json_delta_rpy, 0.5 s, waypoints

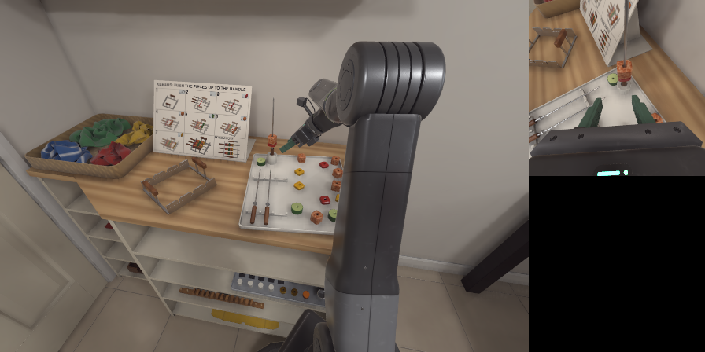R 497 443 241, -11 66 -74, 99 16 0, 53. Base. Head 40 39. Camera -102 56 673, 60 49 -63, 64 -77 0

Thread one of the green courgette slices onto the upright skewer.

{"arm": {"position": {"x": -65.4, "y": -171.5, "z": -32.5}, "rotation": {"roll": -0.3, "pitch": -0.4, "yaw": -0.1}}, "head": {"pan": -0.1, "tilt": 0.0}}
